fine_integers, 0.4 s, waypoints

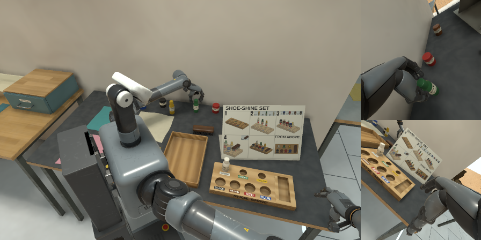R 614 -415 176, 9 15 -98, 51 84 17, 96, tips 17 -13 122, 29 106 123, 6 107 125, -18 107 121. L 601 507 99, 0 0 -100, -99 12 0, 43, tips 17 -18 124, 26 -77 124, 6 -77 125, -13 -40 67. Base. Camera -25 -545 994, 33 68 -66, 89 -46 -3
61392,-41480,17550,8365,29657,2582,9600,1688,-1271,12193,2906,10596,12349,560,10701,12461,-1797,10681,12107,60051,50736,9886,20766,-23494,-8,4293,1688,-1769,12351,2628,-7693,12443,560,-7731,12453,-1310,-4020,6657,0,0,0

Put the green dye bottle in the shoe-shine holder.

61377,-41509,17555,8366,29659,2582,9600,1682,-1266,12195,2905,10593,12350,560,10697,12462,-1797,10676,12109,60084,50777,9982,20796,-23532,-47,3277,1688,-2393,12339,2608,-7176,12442,560,-7216,12403,-1324,-4009,6626,1,0,0
